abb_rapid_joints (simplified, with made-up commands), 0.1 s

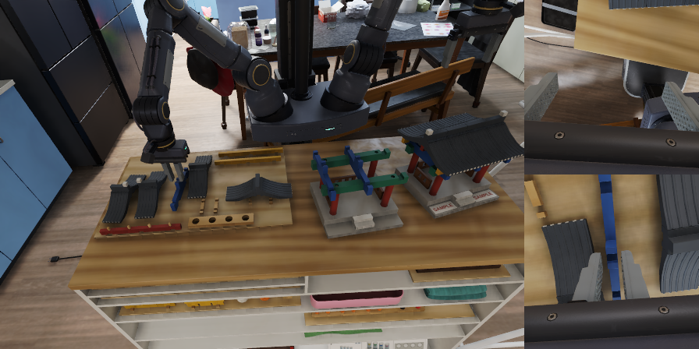R joints 61 25 34 94 -37 59 -1, 392 -483 70, 0 0 -100, -20 -98 0, 20. L joints 1 -5 -10 94 -20 87 -10, 340 371 287, 0 0 -100, 0 -100 0, 110. Torso joints 540. Base. Camera 1066 -274 650, -73 5 -68, 14 99 -8
T_ROB_R: MoveAbsJ [60.9,25.2,34.2,94.5,-37.2,58.8,-0.8], v10, fine, tool0;
T_ROB_R: g_MoveTo 19.6;
T_ROB_L: MoveAbsJ [0.9,-4.7,-9.8,94.2,-20.5,86.9,-10.2], v10, fine, tool0;
T_ROB_L: g_MoveTo 110.0;
Set_torso [540.3];
Set_base [0.0,0.0,0.0];

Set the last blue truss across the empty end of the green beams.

T_ROB_R: MoveAbsJ [60.4,27.7,32.6,95.4,-39.2,55.8,0.5], v200, fine, tool0;
